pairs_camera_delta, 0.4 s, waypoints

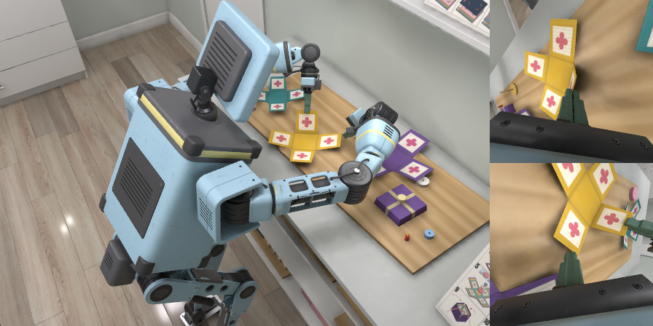R 364 -102 1781, -37 24 90, -58 -82 -2, 0. L 232 -198 1858, -4 98 21, 22 -20 95, 0. Base. Camera 1267, -8 -71 -70

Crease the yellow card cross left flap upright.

R: position x=+1 y=+23 z=+21 rotation rx=+0.3 ry=+0.2 rz=+0.0 | L: position x=-11 y=-4 z=+0 rotation rx=-1.1 ry=+5.3 rz=-5.2 grip=-1 | base forward=+0 left=+0 turn_left=+0.0
